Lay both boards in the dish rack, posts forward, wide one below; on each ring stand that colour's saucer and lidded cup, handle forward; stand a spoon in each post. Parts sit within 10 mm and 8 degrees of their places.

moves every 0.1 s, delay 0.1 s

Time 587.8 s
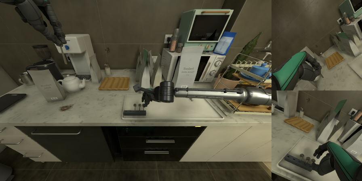C537 R511594344476596512505489599021t515529624i524565625m506565625r490540566l479539560e601535280 L442509325501593538499538407000t515460624i524450626m507447625r490457556l478458551e379527259 E500530

R499507500
hold
hold
hold
Rt500502500i500497500m500497500
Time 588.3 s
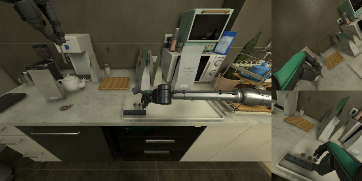C537 R511596344476596512505489599021t515529624i524565625m506565625r490540566l479539560e599536282 L443509325501593538499538407000t515460624i524450626m507447625r490457556l478458551e379526259 E500530

Rt500504500i500495500m500495500
Ri500495500m500495500
Rt500503500i500495500m500495500
Rt500503500i500495500m500495500
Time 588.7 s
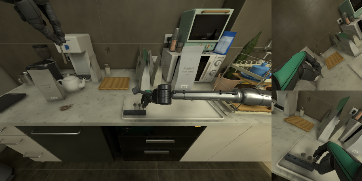C537 R511596344475596512505489599013t515532624i524560625m506560625r490540566l479539560e599536282 L443509325501593538499538407000t515460624i524450626m507447625r490457556l478458551e379526259 E500530

Rt500503500i500495500m500495500
Rt500503500i500495500m500495500
Rt500503500i500494500m500495500
Rt500503501m500496500
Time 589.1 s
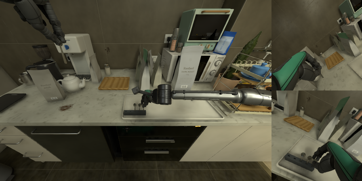C537 R511596344475596512505489599003t516536624i524554626m506553625r490540566l479539560e599536282 L442509325501593538499538407000t515460624i524450626m507447625r490457556l478458551e379526259 E500530

Rt499504501m500499500
Rt500504499i499497499m500498499
Rt501508496i499496498m499496497r500500498l500500498 Lt503484494
Rt501511495i498494497m499493496r500500497
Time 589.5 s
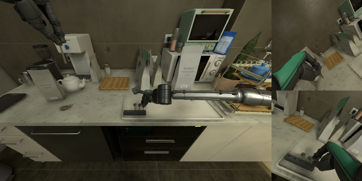C537 R511596344475596512505489599000t515537625i524551626m507552626r490540566l479539560e599535282 L442509325501593538499538407000t515460624i524450626m507447625r490457556l478458551e379526259 E500530

Rm499494497r500500497l501500497
Rt501512496i498494498r500500497
Ri499494498r500500497l501501498
Rr500500497l500500498
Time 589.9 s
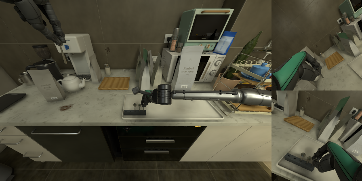C537 R511596344475596512505489599000t515538624i523551625m506551625r490540562l479539556e599536282 L442509325501593538499538407000t515460624i524450626m507447625r490457556l478458551e379526259 E500530

hold
Rr500501497l500500498
hold
Rr500501498l500501498
